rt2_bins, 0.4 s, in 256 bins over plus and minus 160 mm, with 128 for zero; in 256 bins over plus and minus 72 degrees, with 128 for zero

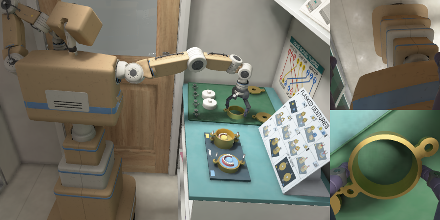R 129 -817 51, 0 -1 -100, 57 82 0, 85, tips 0 -51 147, 0 51 147. L 185 129 172, 0 0 -100, 0 -100 0, 126, tips 0 75 146, 0 -74 147. Base. Camera -1127 -482 895, 82 3 -57, 7 -100 4

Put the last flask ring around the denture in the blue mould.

0 128 128 137 128 128 128 113 128 128 128 128 128 128 128 128 128 128 128 128 0 128 128 128 128 128 128 128 128 128
